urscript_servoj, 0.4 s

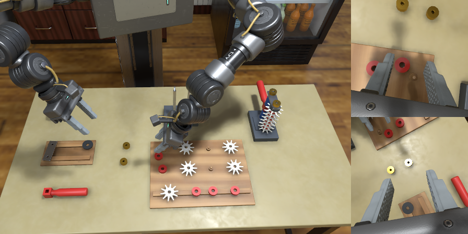R joints 110 60 -105 125 -56 6 -83, 485 -263 999, 25 43 -87, 87 -50 0, 47. L joints 92 4 -115 80 -39 21 -115, 518 -67 851, -17 -47 -87, -95 32 1, 43. Torso joints 706. Base. Camera 1020 -176 1672, -57 19 -80, 29 96 2
servoj([1.9121, 1.0542, -1.8298, 2.1763, -0.9849, 0.1118, -1.4428]) # right
rq_move(146) # right
servoj([1.6083, 0.0753, -2.0113, 1.4037, -0.6737, 0.3697, -2.0057]) # left
rq_move(156) # left
set_torso([0.706])
set_base([0.000, 0.000, 0.0000])

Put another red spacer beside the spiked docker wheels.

servoj([1.9117, 1.0553, -1.8298, 2.1763, -0.9841, 0.1126, -1.4440]) # right
servoj([1.5355, 0.0418, -2.0471, 1.3220, -0.6384, 0.3507, -2.0534]) # left
set_base([0.000, 0.000, 0.0004])
